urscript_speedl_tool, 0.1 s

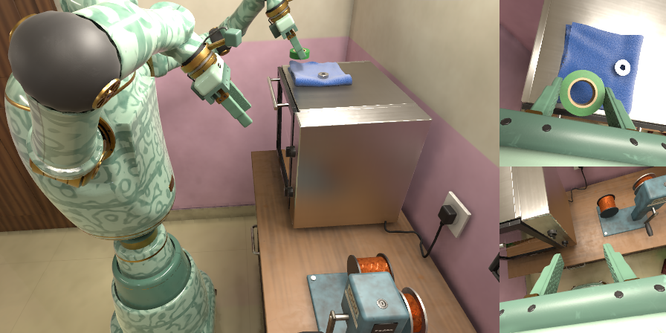R -22 299 590, 59 81 1, 3 0 -100, 61. L 144 300 994, 51 86 1, 3 0 -100, 60. Camera 1557, -2 60 80, 100 4 0

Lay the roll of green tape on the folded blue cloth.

speedl(in_tool([0.000, 0.000, 0.000, 0.00, 0.00, 0.00]), a=5) # right
rq_move(114) # right
speedl(in_tool([0.097, 0.027, 0.118, 0.00, 0.00, 0.00]), a=5) # left
rq_move(144) # left
